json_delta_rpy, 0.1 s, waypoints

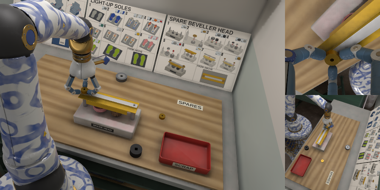R 425 61 135, 0 0 -100, -95 -32 0, 29, tips 0 -22 132, 20 11 133, -20 12 133. Base. Camera -146 -237 721, 73 10 -67, 25 -96 13

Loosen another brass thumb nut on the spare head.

{"arm": {"rotation": {"roll": 0.1, "pitch": 0.1, "yaw": 0.3}, "grip": 0.15, "thumb": {"thumb_x": 0.0, "thumb_y": 1.9, "thumb_z": 0.0}, "index": {"index_x": -3.8, "index_y": -1.3, "index_z": 0.0}, "middle": {"middle_x": 2.9, "middle_y": -2.5, "middle_z": 0.0}}, "base": {"forward": 0.0, "left": -0.2, "turn_left": 0.0}}
